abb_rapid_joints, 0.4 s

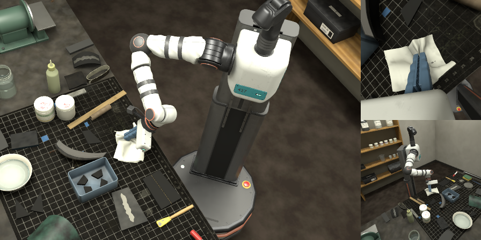R joints -31 80 124 -152 87 119, 277 -404 32, 16 -61 -78, -97 -25 0, 2. Torso joints 865. Camera 1279 -134 1588, -59 -5 -80, -25 96 12
MoveAbsJ [-30.8,80.1,124.0,-152.0,87.3,118.7], vmax, fine, tool0;
g_MoveTo 1.9;
Set_torso [864.7];

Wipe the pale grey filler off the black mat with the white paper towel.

MoveAbsJ [-29.8,76.0,122.6,-154.5,87.3,115.2], vmax, fine, tool0;
g_MoveTo 0.3;
